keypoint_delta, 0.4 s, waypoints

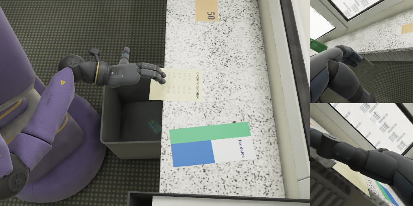R -53 668 368, 56 83 -3, 82 -56 -5, 71, tips 106 4 43, 26 90 107, 7 90 107. L -201 471 724, 0 100 0, -74 0 -67, 83, tips 17 11 104, 26 -92 107, 7 -92 107. Camera 1417, -4 91 41, 100 4 0

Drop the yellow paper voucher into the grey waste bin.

R494536503572472495539423498t411490562i500491500m500491500 L500500500500500500500500500
